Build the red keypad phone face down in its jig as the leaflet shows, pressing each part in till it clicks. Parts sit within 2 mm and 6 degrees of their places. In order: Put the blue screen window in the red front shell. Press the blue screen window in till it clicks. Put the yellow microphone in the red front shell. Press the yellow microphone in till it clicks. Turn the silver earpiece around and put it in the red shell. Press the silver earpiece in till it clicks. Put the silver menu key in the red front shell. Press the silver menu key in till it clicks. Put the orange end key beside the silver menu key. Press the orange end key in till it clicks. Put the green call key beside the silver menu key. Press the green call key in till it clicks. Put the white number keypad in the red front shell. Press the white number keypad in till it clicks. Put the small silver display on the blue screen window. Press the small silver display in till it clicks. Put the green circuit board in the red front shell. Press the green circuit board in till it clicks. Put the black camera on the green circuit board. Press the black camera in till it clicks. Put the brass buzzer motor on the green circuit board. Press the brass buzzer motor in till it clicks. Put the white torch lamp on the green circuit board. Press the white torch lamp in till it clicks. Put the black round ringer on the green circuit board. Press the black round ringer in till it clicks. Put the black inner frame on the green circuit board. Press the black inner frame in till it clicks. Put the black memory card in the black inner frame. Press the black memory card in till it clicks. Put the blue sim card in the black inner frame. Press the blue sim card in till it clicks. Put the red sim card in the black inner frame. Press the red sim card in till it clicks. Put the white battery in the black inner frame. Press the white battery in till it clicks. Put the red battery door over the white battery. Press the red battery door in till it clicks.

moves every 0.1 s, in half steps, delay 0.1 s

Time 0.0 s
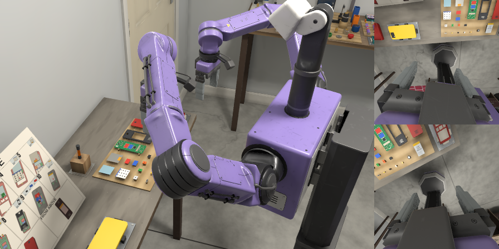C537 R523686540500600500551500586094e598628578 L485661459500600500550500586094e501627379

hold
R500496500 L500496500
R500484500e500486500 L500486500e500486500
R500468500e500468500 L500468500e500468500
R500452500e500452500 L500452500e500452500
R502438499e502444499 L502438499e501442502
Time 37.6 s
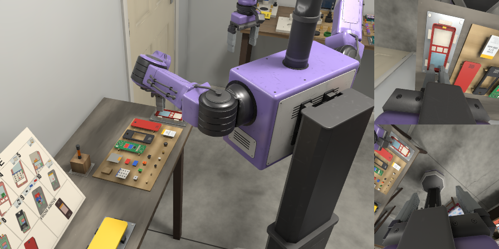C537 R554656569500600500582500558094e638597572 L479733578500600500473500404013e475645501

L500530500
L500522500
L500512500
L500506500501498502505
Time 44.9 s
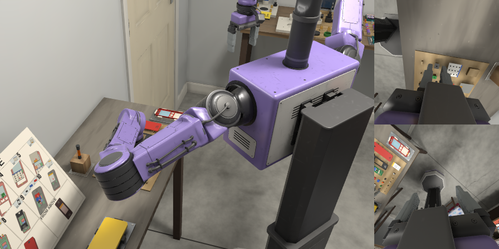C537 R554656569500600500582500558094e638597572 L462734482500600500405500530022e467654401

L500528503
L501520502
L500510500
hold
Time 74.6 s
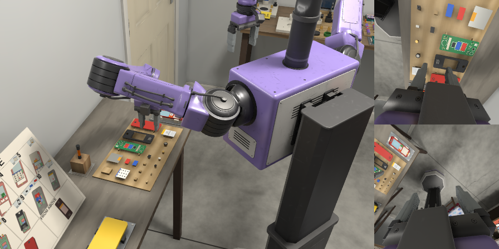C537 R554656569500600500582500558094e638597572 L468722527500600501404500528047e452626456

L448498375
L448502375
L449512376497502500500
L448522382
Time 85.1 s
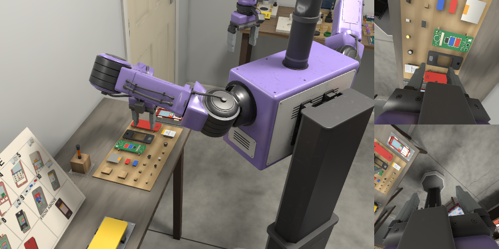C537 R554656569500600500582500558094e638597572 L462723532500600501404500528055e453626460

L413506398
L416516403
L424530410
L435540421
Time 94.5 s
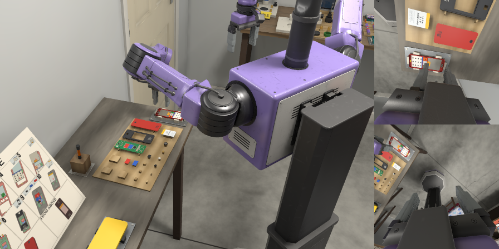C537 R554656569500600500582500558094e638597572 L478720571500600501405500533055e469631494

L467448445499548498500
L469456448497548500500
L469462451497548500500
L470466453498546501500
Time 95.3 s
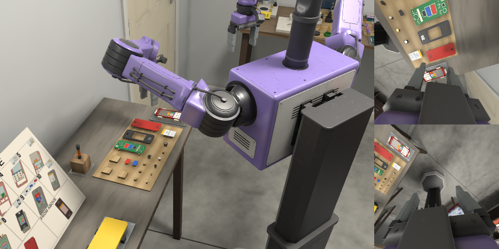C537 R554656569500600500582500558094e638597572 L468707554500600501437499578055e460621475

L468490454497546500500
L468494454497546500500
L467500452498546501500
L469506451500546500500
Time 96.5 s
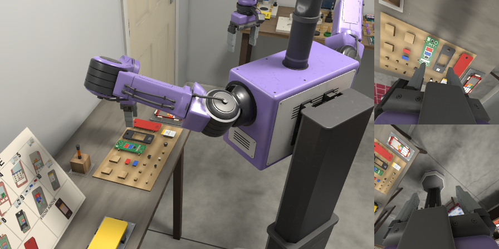C537 R554656569500600500582500558094e638597572 L454716531500600500513500599055e453624456

L490582460500530500500
L495580466500518500500
L498572477
L499546488
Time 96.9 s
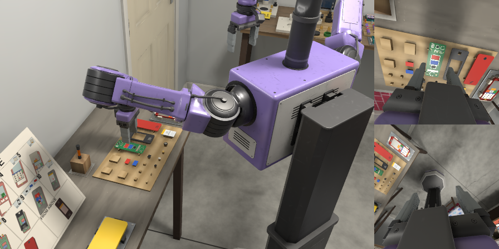C537 R554656569500600500582500558094e638597572 L453731524500600500530500595055e451630454

L499522496
hold
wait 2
L500500500
L500506500
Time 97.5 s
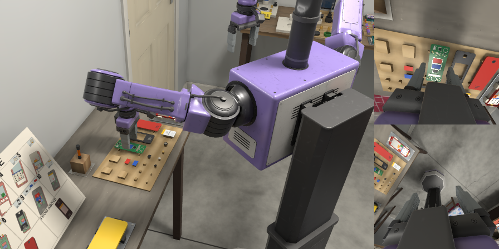C537 R554656569500600500582500558094e638597572 L453734523500600500530500595055e451631454

L500514500
L502522499
L502526499
L502524499
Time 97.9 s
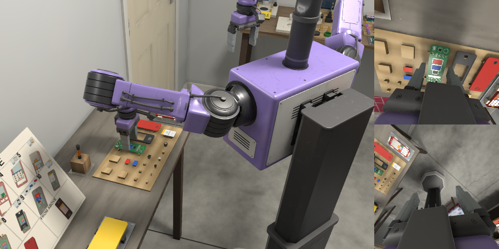C537 R554656569500600500582500558094e638597572 L453736523500600500530500595055e451632455

L500516500
hold
hold
hold
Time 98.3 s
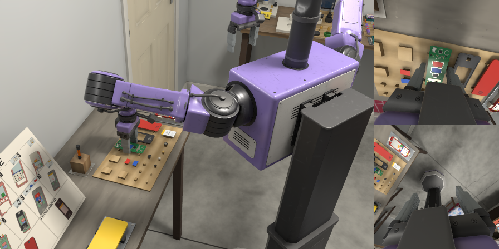C537 R554656569500600500582500558094e638597572 L453739523500600500530500595055e451633456

L500498500500500500497
hold
L500500500500500500497
hold
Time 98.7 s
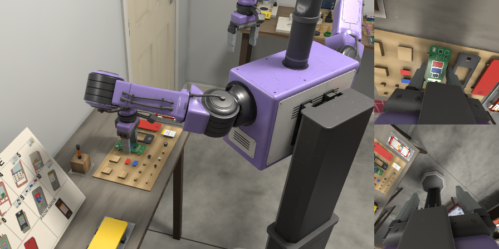C537 R554656569500600500582500558094e638597572 L453739523500600500530500595049e451633456

L500500500500500500497
hold
L500500500500500500497
hold
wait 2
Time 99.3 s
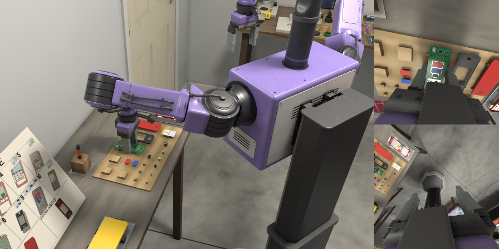C537 R554656569500600500582500558094e638597572 L453739523500600500530500595046e451633456

L500486500
L502468503
L510444517
L524428537
L546430563500498500500
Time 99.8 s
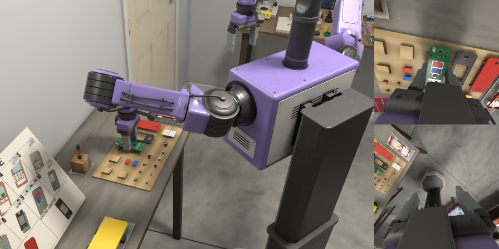C537 R554656569500600500582500558094e638597572 L453733524500600500530500596046e452630455

L564440587
L575460602
L581476610500498500500
L581492610500496500500
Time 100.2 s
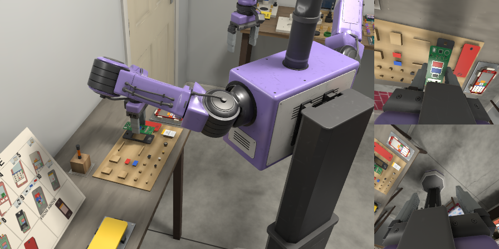C537 R554656569500600500582500558094e638597572 L462724536500600500529500596046e454627464

L580504612500496500500
L577514612
L573520610502498499500
L566526603
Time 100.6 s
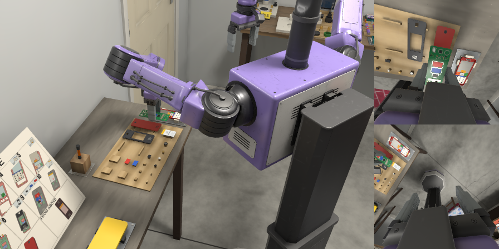C537 R554656569500600500582500558094e638597572 L475724555500600499527501596046e462629483

L558532592
L545538571
L533540552
L517530530
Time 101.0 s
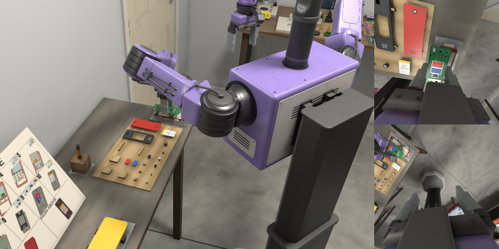C537 R554656569500600500582500558094e638597572 L487729573501600499526501596046e474638500

L505518514
hold
hold
hold
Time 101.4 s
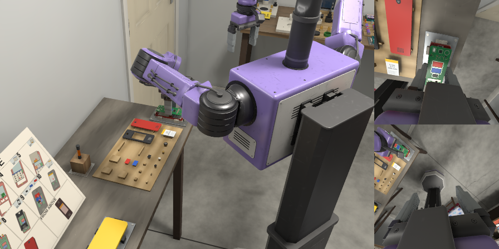C537 R554656569500600500582500558094e638597572 L488733575500600500526500596046e476640501

hold
hold
L500508500
L500516500
L500522500
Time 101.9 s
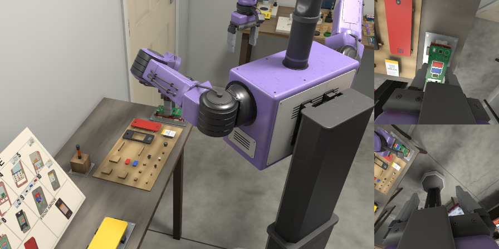C537 R554656569500600500582500558094e638597572 L488734575500600500527500596046e476641501

L498520501
L500514500
L500506500500500500505
hold
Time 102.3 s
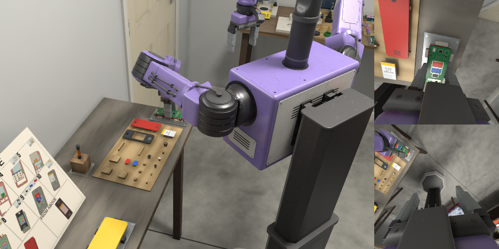C537 R554656569500600500582500558094e638597572 L488736575500600500526500596046e476643502

hold
hold
hold
hold
L500498500
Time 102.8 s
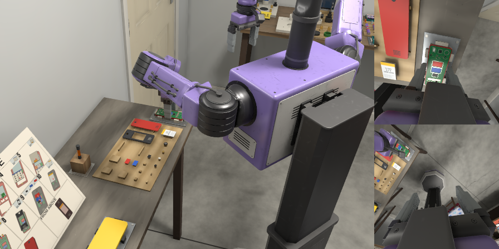C537 R554656569500600500582500558094e638597572 L488736575500600500526500596051e476643502

L500488500
L500478500
L500478500
hold
hold
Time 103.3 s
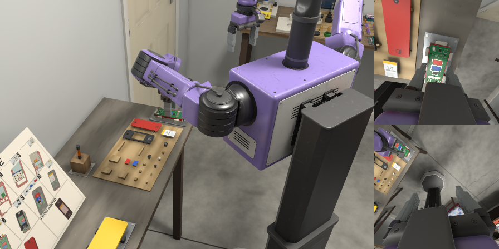C537 R554656569500600500582500558094e638597572 L488733575500600500526500596051e476641501

hold
L500500500500500500460
L500502500500500500460
L502506499500500500464
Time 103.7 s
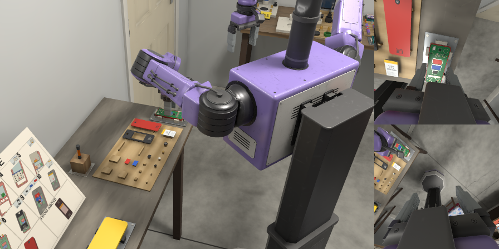C537 R554656569500600500582500558094e638597572 L488733575500600500526500596021e476641501

L502512499
L499514498
L499518498
L500520500
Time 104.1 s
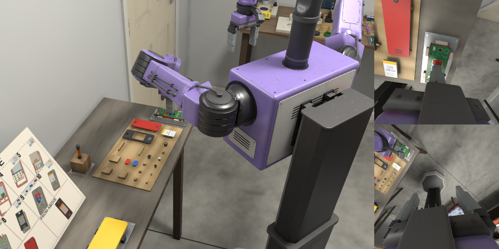C537 R554656569500600500582500558094e638597572 L488735575500600500526500596000e476642502

L502524499
L500526500
L500530500
L500532500
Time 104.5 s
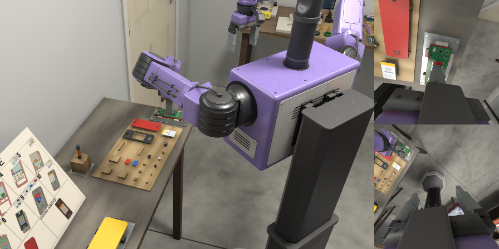C537 R554656568500600500582500558094e638597572 L488736575500600501526499597000e477643502

hold
hold
hold
L500512500498500501500
L500496500
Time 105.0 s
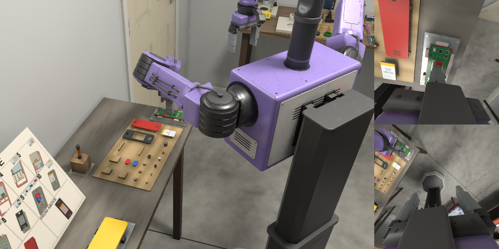C537 R554656568500600500582500558094e638597572 L488737575500600501526499597000e477644502

L499482498
L499470496
L496450471
L492442439500500500526
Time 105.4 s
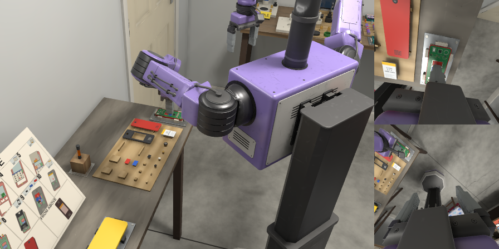C537 R554656569500600500582500558094e638597572 L488734575500600500526500596000e475640501

L483442403e437426425
L480454381e434426407
L476464369499502498500e436436396
L477470363
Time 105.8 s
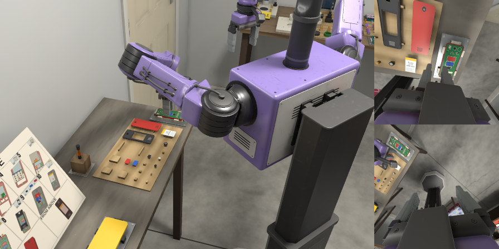C537 R554656569500600500582500558094e638597572 L485725560499600501526500596026e464628486

L479478359
L480486358497502500500
L483500359
L484512360498504501500
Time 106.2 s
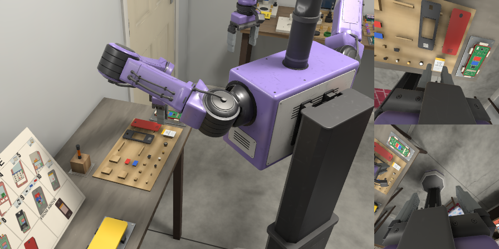C537 R554656569500600500582500558094e638597572 L482721536500600500528500596026e456622466

L488522362
L489530364
L490534376499502498500
L493538389
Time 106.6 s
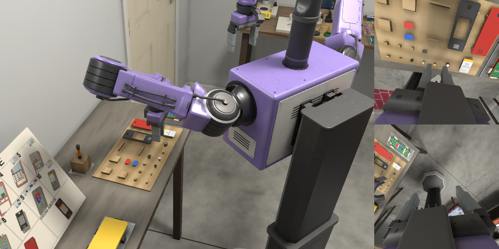C537 R554656569500600500582500558094e638597572 L479724516499600501529500596026e453622451

L494544415
L497544438
L498534464
hold
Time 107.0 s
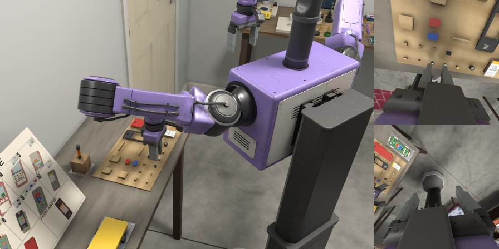C537 R554656568500600500582500558094e638597572 L478732499500600501530499596026e452627436

hold
hold
hold
L499508498500498500497
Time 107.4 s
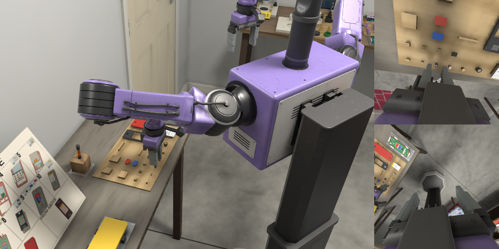C537 R554656569500600500582500558094e638597572 L478733498500600500530500596026e452628436

L499518498
L499528498498498501497
L500528500
L500522500
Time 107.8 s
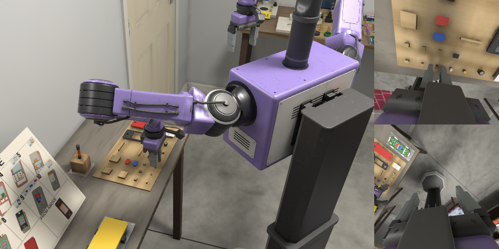C537 R554656569500600500582500558094e638597572 L478736498500600500529500596020e452628437

hold
hold
L500500500502500499497
hold
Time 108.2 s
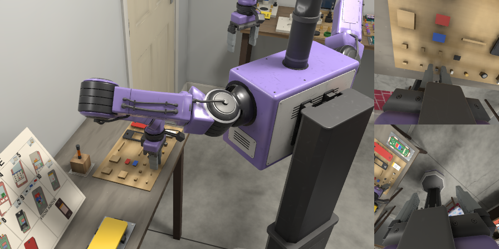C537 R554656569500600500582500558094e638597572 L478738498500600500529501596017e451629439

L500500500500500500497
hold
L503498500500500500497
hold
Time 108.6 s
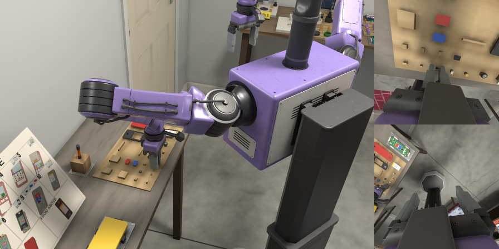C537 R554656569500600500582500558094e638597572 L478738498500600500529501596011e451629439

L500498500500500500497
L500500500
L500500500500500500497
hold
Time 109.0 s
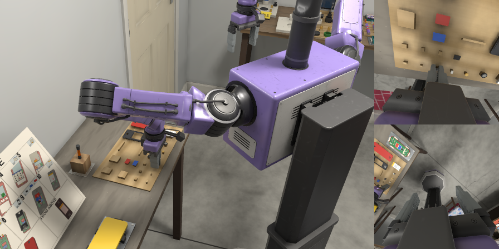C537 R554656569500600500582500558094e638597572 L478738498500600500529500596007e451629439

L500500500
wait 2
L500486500
L500470503
L500448520
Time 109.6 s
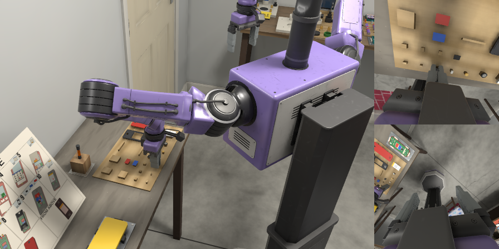C537 R554656569500600500582500558094e638597572 L478737498500600500529500596007e452629438

L498436544
L497436577
L495444601
L493458619500498500500
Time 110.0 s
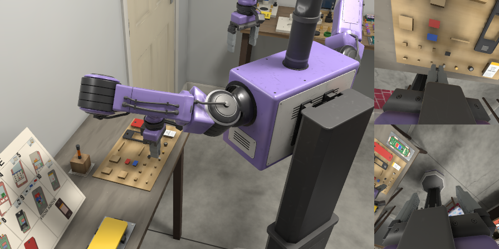C537 R554656568500600500582500558094e638597572 L478727506500600500528500596007e452623444

L494466626
L496476630
L498484628
L498494628500498500500
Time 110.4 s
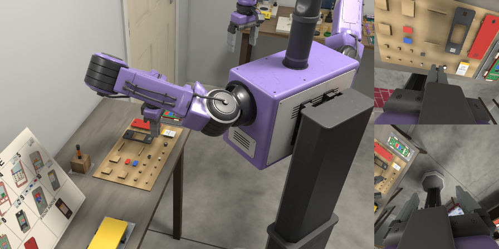C537 R554656569500600500582500558094e638597572 L477721527500600499528501596007e455621462

L499502630
L499512630
L500518629503498500500
L498524626
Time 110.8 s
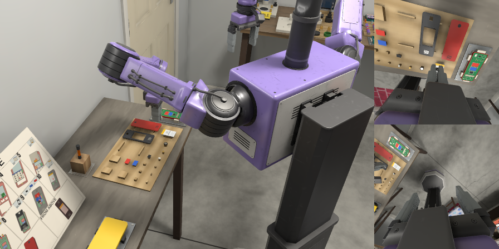C537 R554656569500600500582500558094e638597572 L477722549500600498527501596007e461626481

L499526620
L499530610
L499534597
L498540576
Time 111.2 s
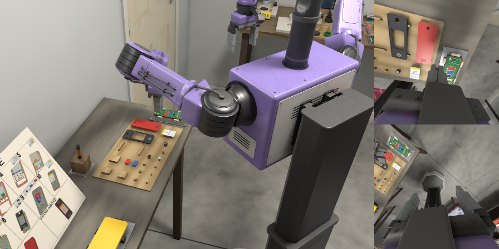C537 R554656569500600500582500558094e638597572 L477725567500600499526501596007e468632493

L497540557
L496530532
L495516514
hold
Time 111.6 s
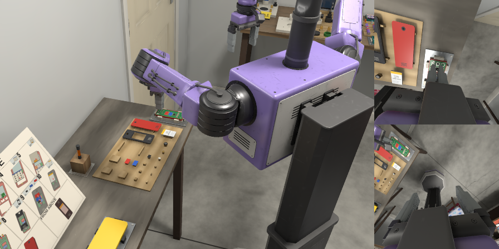C537 R554656569500600500582500558094e638597572 L477732578500600499526500596007e477641502

L496502498
hold
hold
hold
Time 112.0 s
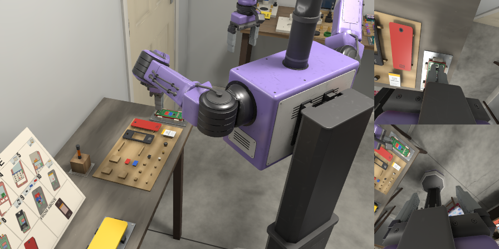C537 R554656569500600500582500558094e638597572 L477732578500600500526500596007e477642502

L500508500
L500516500
L500522500
L498520501
hold
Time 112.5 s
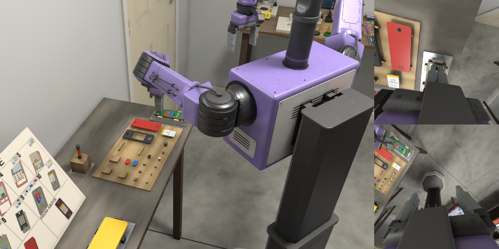C537 R554656569500600500582500558094e638597572 L477734578500600500526500596007e477643503

L500506500500500500514
hold
hold
hold
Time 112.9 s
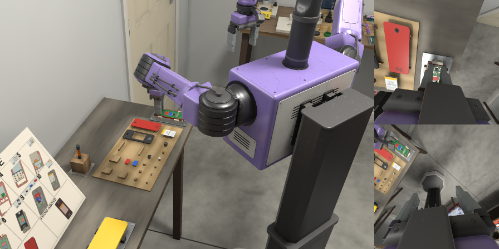C537 R554656569500600500582500558094e638597572 L477736578500600500526500596021e478645503

L500498500
L500488500
L500478500
L500478500
L499486498
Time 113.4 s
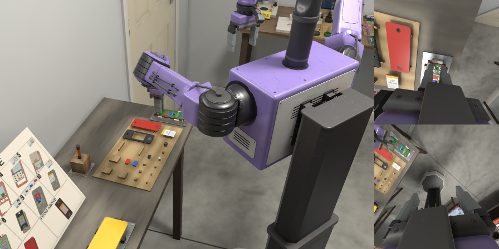C537 R554656569500600500582500558094e638597572 L477733579500600500526500596021e477643502

hold
hold
hold
L500502500500500500480
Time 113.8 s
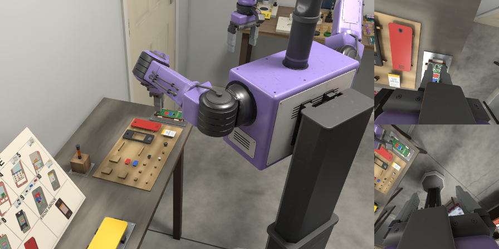C537 R554656569500600500582500558094e638597572 L477733578500600500526500596021e477643502

hold
L500506500
L498508501
L498514501
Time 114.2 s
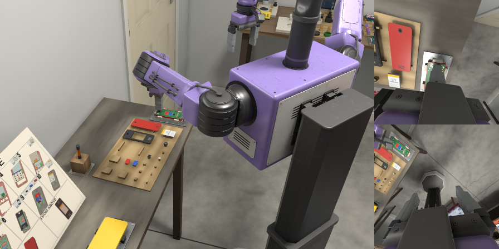C537 R554656569500600500582500558094e638597572 L477734579500600500526500596000e477643502

L500516500
L502522499
L500524497
L499520498
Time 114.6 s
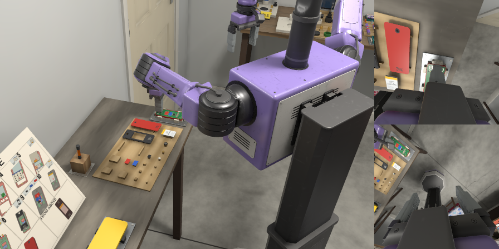C537 R554656568500600500582500558094e638597572 L476736579500600500526500597000e478645503

hold
hold
hold
L499506498
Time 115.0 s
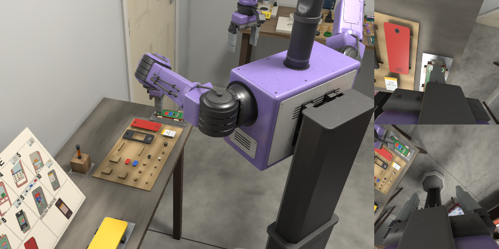C537 R554656568500600500582500558094e638597572 L476736579499600501526500597000e478645503

L499494498
L499482498
L499470496
L501454472
